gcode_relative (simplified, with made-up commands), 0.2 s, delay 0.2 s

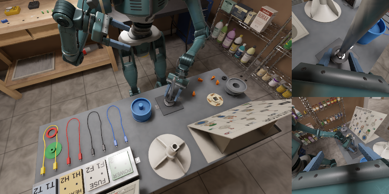R 319 -165 384, 23 86 -46, 96 -28 -5, 110. L 458 1 66, 42 -55 -72, -80 -60 -1, 51. Base. Camera 792 -253 676, -53 17 -83, 35 94 -3

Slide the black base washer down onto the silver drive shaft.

T2 G91 G1 X0.0 Y-0.1 Z-11.1 A0.0 B0.0 C0.0 S47.7
